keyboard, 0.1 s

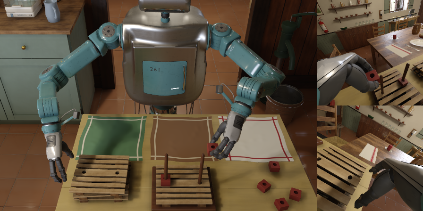R -323 891 765, 25 97 -1, -7 1 -100, 92, tips 15 -8 124, 21 97 127, 4 101 125. L 180 763 737, -51 86 1, 1 -1 100, 30, tips 15 -24 124, 21 -69 125, 4 -69 125. Base. Camera 1779, 0 62 78, 100 0 0

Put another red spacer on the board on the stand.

L> a9 s1 x15
